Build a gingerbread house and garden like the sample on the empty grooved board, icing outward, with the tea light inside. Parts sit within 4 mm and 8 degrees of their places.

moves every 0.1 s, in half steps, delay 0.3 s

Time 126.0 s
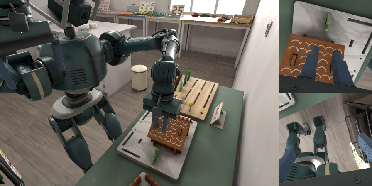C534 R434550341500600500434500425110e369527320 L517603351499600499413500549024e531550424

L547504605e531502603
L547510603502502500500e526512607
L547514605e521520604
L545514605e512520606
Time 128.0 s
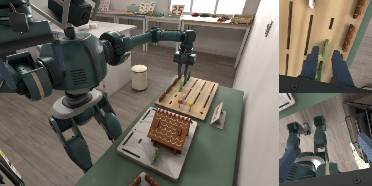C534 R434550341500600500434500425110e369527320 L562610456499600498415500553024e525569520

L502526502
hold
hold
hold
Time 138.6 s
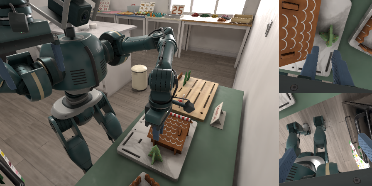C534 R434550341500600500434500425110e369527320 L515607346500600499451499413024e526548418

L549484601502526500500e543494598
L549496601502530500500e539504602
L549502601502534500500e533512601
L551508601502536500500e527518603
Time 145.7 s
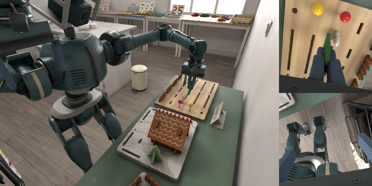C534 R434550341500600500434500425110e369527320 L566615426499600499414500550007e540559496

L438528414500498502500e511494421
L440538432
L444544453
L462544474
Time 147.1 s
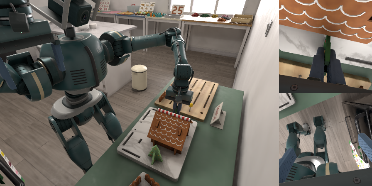C534 R434550341500600500434500425110e369527320 L543628394499600500413499548007e546559467

hold
L500504500498502500500
L502508500498502502500
L500510500
L500510500
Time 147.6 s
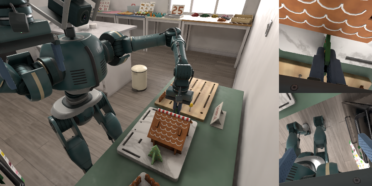C534 R434550341500600500434500425110e369527320 L543628394499600499413499548007e546559467

L500512500
L500512500
L500510500
L500506500
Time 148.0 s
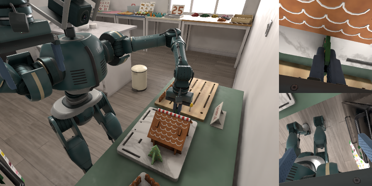C534 R434550341500600500434500425110e369527320 L543630394498600499413499549007e546560468

hold
hold
hold
hold
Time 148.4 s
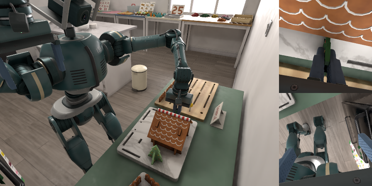C534 R434550341500600500434500425110e369527320 L543632394498600499413499549007e546561468

hold
L500502500
hold
hold
L500502500500500500510
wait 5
L500484500500500500507
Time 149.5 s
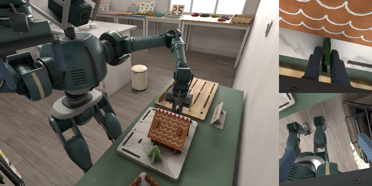C534 R434550341500600500434500425110e369527320 L543632394498600499413499549017e546561467

L500464500
L502442498e496470504
L506430505
L514428527
L523436556
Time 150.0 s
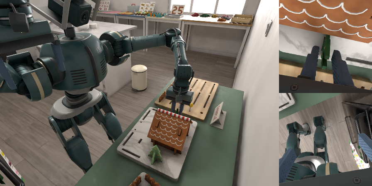C534 R434550341500600500434500425110e369527320 L543626394498600499413499549024e546558468

L533452581
L538468592
L539480598
L539486598502502498500e474512588
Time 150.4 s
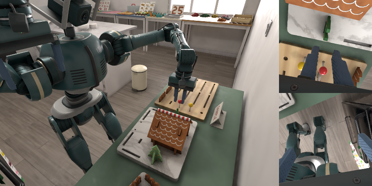C534 R434550341500600500434500425110e369527320 L546614402498600498413499549024e544554475

L539490600e470516582
L539492600502502500500e467522579
L539496600500502500500
L539496600
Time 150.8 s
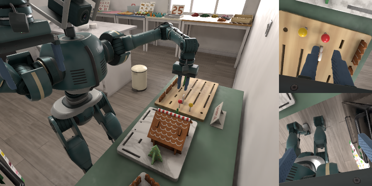C534 R434550341500600500434500425110e369527320 L554610422499600498413500550024e540557494

L539496600502502500500
L541496600502502500500
L539498600502502500500
L539498600502502498500
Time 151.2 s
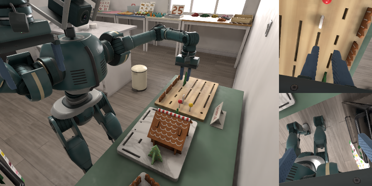C534 R434550341500600500434500425110e369527320 L563608446499600498414500552024e531564513

L539502600
L537506598
L532512587
L528518571500502500500
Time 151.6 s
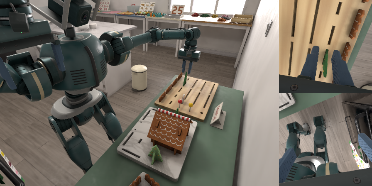C534 R434550341500600500434500425110e369527320 L570608464499600498415500553024e525569520

L518528544
L506532519
L500524504
hold
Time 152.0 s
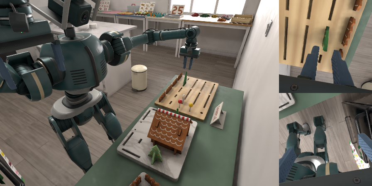C534 R434550341500600500434500425110e369527320 L576611481499600498416500553024e519572525

hold
hold
L500516500
L500534498
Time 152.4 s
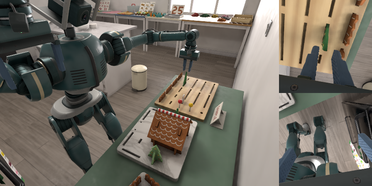C534 R434550341500600500434500425110e369527320 L576615482499600498416500554024e518573526

L500544500502500500500
L500540500
L500530500
L500518500
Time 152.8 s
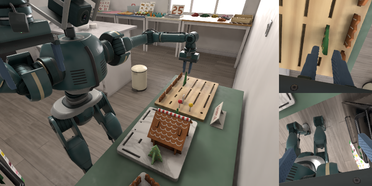C534 R434550341500600500434500425110e369527320 L576620482499600498415500553024e517573527

hold
L500502500
hold
hold
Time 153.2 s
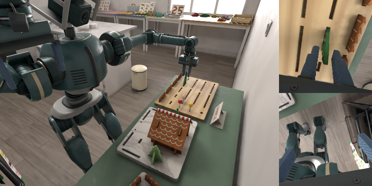C534 R434550341500600500434500425110e369527320 L576625482499600499415500553024e517573527

L500500500500500500476
hold
hold
hold
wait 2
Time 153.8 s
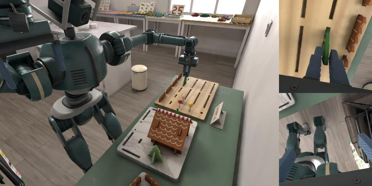C534 R434550341500600500434500425110e369527320 L576625482499600499415500553010e517573527

L500490500
L500474500
L497460488500498500500
L489454467
L479454440500490500500
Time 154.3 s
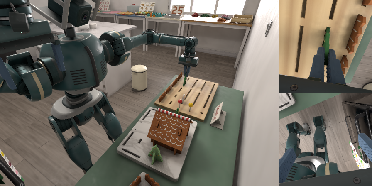C534 R434550341500600500434500425110e369527320 L576625482499600499415500553006e517573527

L470458415500476500500
L463462402500458500500
L461468400498442500500
Re500498500 L461474402498434500500e536468459
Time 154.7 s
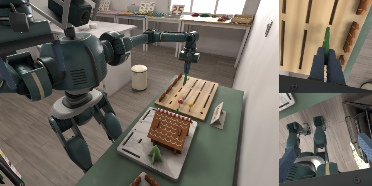C534 R434550341500600500434500425110e369527320 L574616475499600499414500551006e520572525

L461476404498432500500
L463476404498430500500
L461480402500430502500
L461478402500430502500
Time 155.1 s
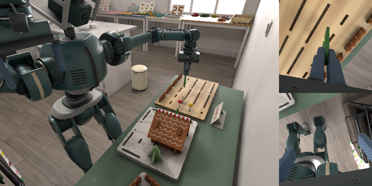C534 R434550341500600500434500425110e369527320 L566609455500600499401500516006e527567517

L459478402498430500500e533456427
L459480402498430500500e527454426
L459480400498430500500
L459482398500434502500
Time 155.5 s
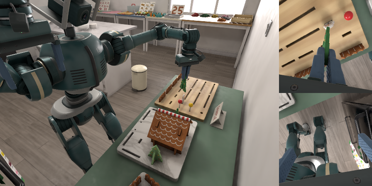C534 R434550341500600500434500425110e369527320 L559604435500600500406500467006e535559505

L457484396500440502500
L461490402498454500500e510468409
L466498413498472500500e504472418
L476512436498488500500
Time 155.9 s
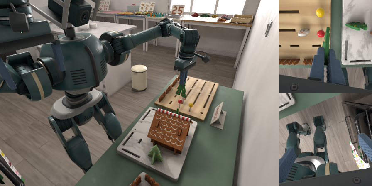C534 R434550341500600500434500425110e369527320 L550600414499600500432500426006e541550488

L487528465
L495528489
L498516500
hold
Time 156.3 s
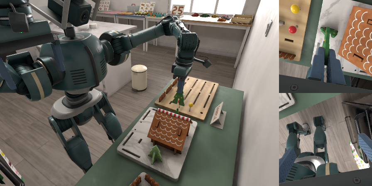C534 R434550341500600500434500425110e369527320 L543599396499600500451500413006e542545470

hold
L502500500
L502502500
L502504500
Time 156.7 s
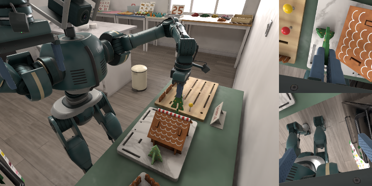C534 R434550341500600500434500425110e369527320 L543603395499600499451499413006e543546469

L500508500
L500510500
L500512500
L500510500
L500512500
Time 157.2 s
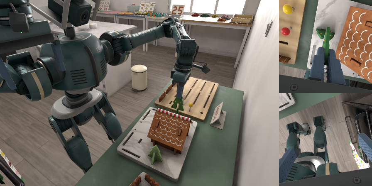C534 R434550341500600500434500425110e369527320 L543604395499600500451499413006e543547469

L500512500
L500512500
L500512500
L500512500
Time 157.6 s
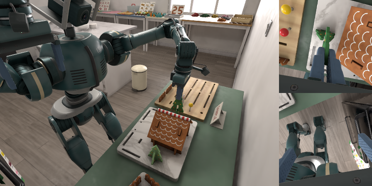C534 R434550341500600500434500425110e369527320 L543606395499600499451499413006e543548469

L500512500
L500510500
L498510500
L498512500
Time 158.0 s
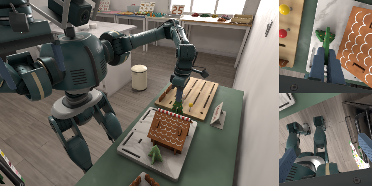C534 R434550341500600500434500425110e369527320 L543609395499600500451499413006e544549469

L500512500
L500512500
L500512500
L500512500
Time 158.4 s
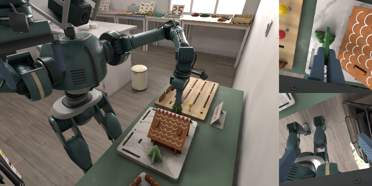C534 R434550341500600500434500425110e369527320 L543611395499600500451499413006e544550469

L500512500
L500512500
L500512500
L500512500
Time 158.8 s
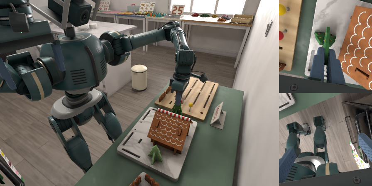C534 R434550341500600500434500425110e369527320 L543614395499600500451499413006e544551469

L500512500
L500512500
L500512500
L500512500
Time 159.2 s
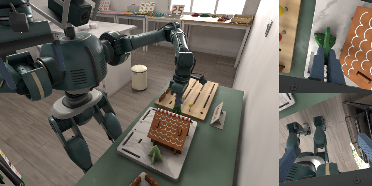C534 R434550341500600500434500425110e369527320 L543616395499600500451499413006e544552468

L500512500
L500512500
L500512500
L500510500e500500498
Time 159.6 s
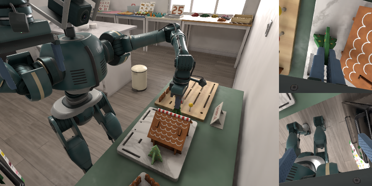C534 R434550341500600500434500425110e369527320 L543619395499600500451499413006e545553468

Le500498500
hold
hold
L500502500498500502510
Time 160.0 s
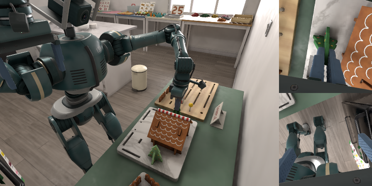C534 R434550341500600500434500425110e369527320 L543621395499600500451499413006e545554468

hold
L500502500500500500500
hold
hold
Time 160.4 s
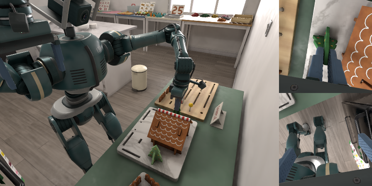C534 R434550341500600500434500425110e369527320 L543621395499600499451499413014e545554468

hold
hold
L500480498500500500508
L500460500
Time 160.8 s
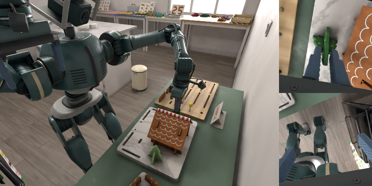C534 R434550341500600500434500425110e369527320 L543622395499600499451499413016e545554468

L504438504
L509432515500504500500e490468517
L519446538500520500500e492482541
L529472561500540500500e495502560
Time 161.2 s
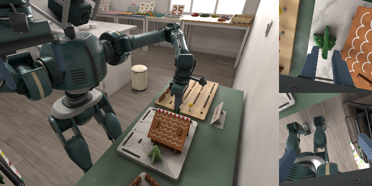C534 R434550341500600500434500425110e369527320 L543616395499600499451499413024e545553468

L532494563500558500500
L527506553500566500500
L522512544502570498500
L520514542502572498500
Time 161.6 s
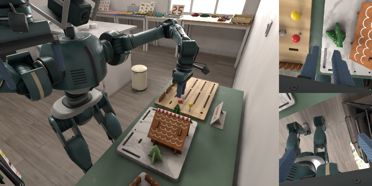C534 R434550341500600500434500425110e369527320 L547607404499600499435498424024e543550476

L520514542500572500500
L522514542500570500500e490512539
L522516540500570500500
L520516540500572500500
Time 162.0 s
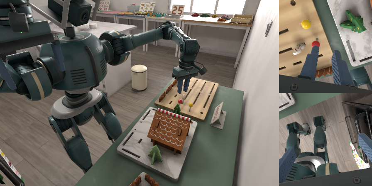C534 R434550341500600500434500425110e369527320 L552609413499600499406499465024e542554486

L520518540500572500500
L520522540500570498500
L522532544502560498500
L522540546502546500500
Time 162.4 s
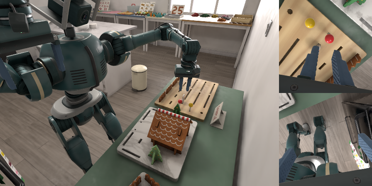C534 R434550341500600500434500425110e369527320 L556612421499600499401499515024e540557494

L515546534500526500500
L507542515
L500526502
hold
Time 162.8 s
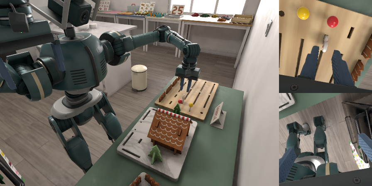C534 R434550341500600500434500425110e369527320 L560620430499600499414499551024e538562501

L500500500
hold
L500504500
L500528498e503498494
L498550498500502502500
L500544500
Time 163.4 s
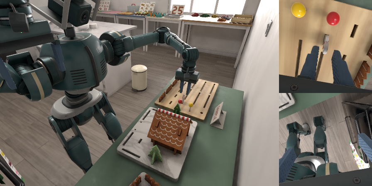C534 R434550341500600500434500425110e369527320 L561624431499600499415500553024e537564502

L500526502
hold
hold
hold
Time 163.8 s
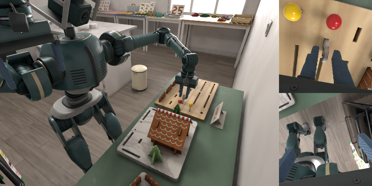C534 R434550341500600500434500425110e369527320 L561632431498600499415499553024e538565501

hold
hold
L500500500500500500476
hold
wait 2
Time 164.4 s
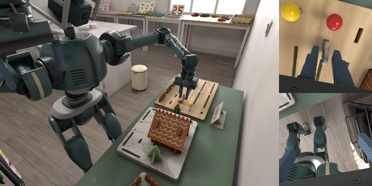C534 R434550341500600500434500425110e369527320 L561633431499600499415499553021e538565501

hold
hold
L500492500
L500476500
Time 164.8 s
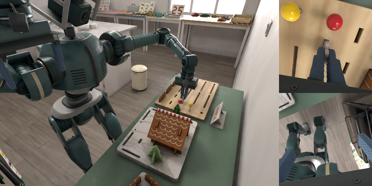C534 R434550341500600500434500425110e369527320 L561633431499600499415499553007e538565501

L498454498
L496434498
L491420491502498500500
L480410478
L467410463e509464473
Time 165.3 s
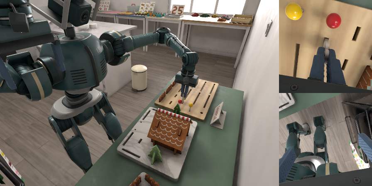C534 R434550341500600500434500425110e369527320 L561628431499600499416500553006e538564502

L454416450e509456465
L445430441500498500500
L438444432
L432456427500498500500
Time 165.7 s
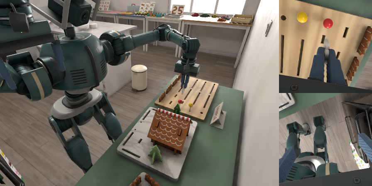C534 R434550341500600500434500425110e369527320 L557610427499600499415499553006e538559499

L429466423
L427472421e507464424
L427480421498498502500e501462420
L427482421
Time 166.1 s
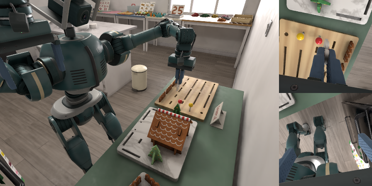C534 R434550341500600500434500425110e369527320 L544597413499600500415499552006e541551487

L427484419498498500500
L425490419
L425498419500498500500e480476408
L427512421e476482409
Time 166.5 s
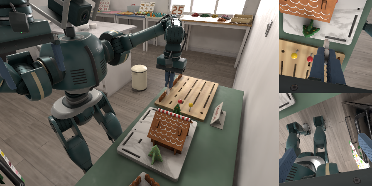C534 R434550341500600500434500425110e369527320 L529592397499600500414499551006e542543470

L429526425e476492411
L434546430498498500500e478508416
L443566439e481520424
L454584452e486532436
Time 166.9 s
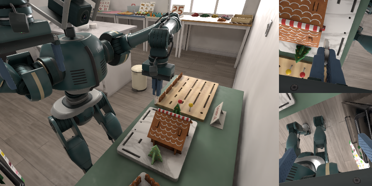C534 R434550341500600500434500425110e369527320 L514592380499600500413499550006e538539450

L465594467e492540451
L478596480e497544464
L487588489e500540474
L495574493e503536484
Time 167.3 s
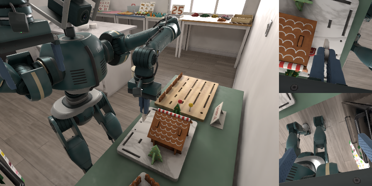C534 R434550341500600500434500425110e369527320 L502604367500600500413500549006e534542434

L498558498e503528490
L500536500e502518496
L500514500e500506498
L500504500
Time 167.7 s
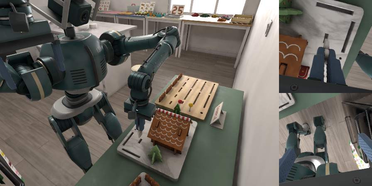C534 R434550341500600500434500425110e369527320 L499623364500600500413500549006e533551427

hold
hold
L500500500500500502500
L500504500
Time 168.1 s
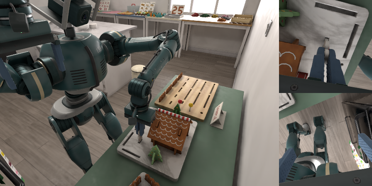C534 R434550341500600500434500425110e369527320 L499627364500600500413500549006e534553427

L500508500
L500510500
L500510500498500500500
L500512500
L500512500
